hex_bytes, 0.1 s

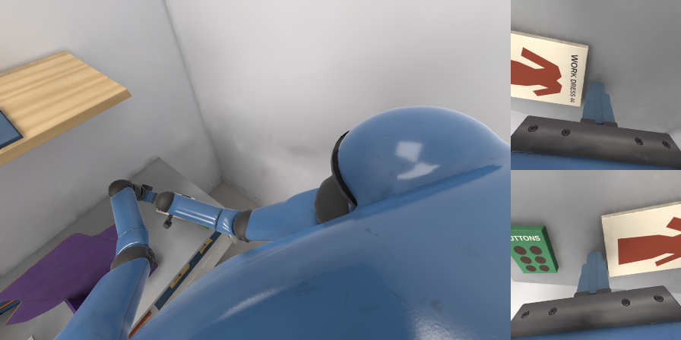R -312 808 293, 7 97 23, -97 1 26, 0. L -503 808 345, 6 97 24, -97 0 26, 0. Base. Head -34 57. Camera 1675, 0 84 54, 100 0 0

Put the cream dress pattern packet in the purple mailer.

80582C819800800800FC88097D981C800800800FAC800800800800800
